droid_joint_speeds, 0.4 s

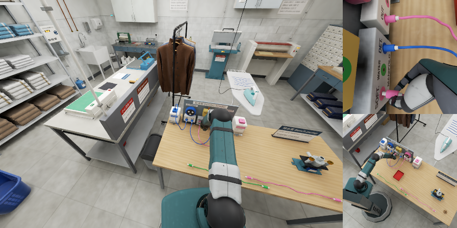R joints 15 68 79 4 133, 740 -166 882, 84 23 -49, -32 -52 -79, 5, tips 14 31 125, 16 56 125, 7 45 62. Torso joints 769. Base. Camera 22 167 1726, 72 -5 -69, -7 -100 0

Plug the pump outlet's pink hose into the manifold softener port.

[0.00, 0.04, -0.10, 0.07, 0.00, 1.00, 0.003, 0.014, -0.007, 0.004, -0.014, -0.009, 0.000, 0.000, 0.000, 0.000, 0.000, 0.000, 0.000]
